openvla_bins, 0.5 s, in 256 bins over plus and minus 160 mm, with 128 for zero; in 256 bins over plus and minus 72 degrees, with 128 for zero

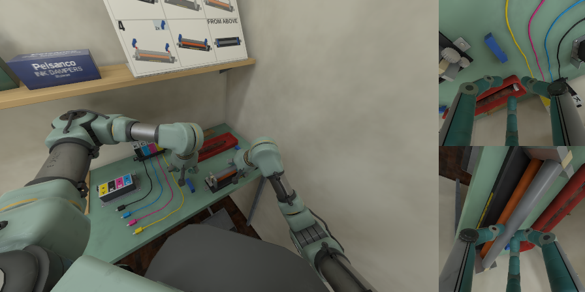R 72 83 648, -25 27 93, -44 -89 14, 15, tips 0 -23 146, 6 10 142, -6 10 142. L -141 83 591, -22 44 87, -84 36 -40, 37, tips 0 27 147, 23 -13 147, -23 -13 146. Base. Head 16 42. Camera 558, 0 -74 -67

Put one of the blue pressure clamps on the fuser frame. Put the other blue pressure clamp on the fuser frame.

128 128 128 128 128 128 39 128 111 134 137 138 133 120 138 133 128 128 128 128 128 128 68 128 128 128 128 128 128 128 128 128 128 128 128 128 128
